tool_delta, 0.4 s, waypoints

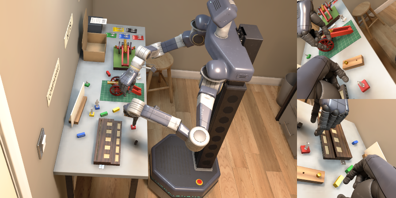R 25 1211 1305, -4 100 -5, -60 -6 -80, 11, tips 15 28 124, 15 66 125, 6 43 74, -10 40 66, -21 39 59. L 66 1223 1123, 0 100 0, 13 0 -99, 22, tips 15 -21 124, 15 -73 125, 6 -43 74, -10 -40 66, -21 -39 60. Base. Camera 2138, 8 69 72, 99 -12 0

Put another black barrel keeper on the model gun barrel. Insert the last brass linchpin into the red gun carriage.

R550538543505500513499t500501500i500500500m500500500r500500500l500500500 L515584538500500553499t500501500i500500500m500500500r500500500l500500500 B500500500
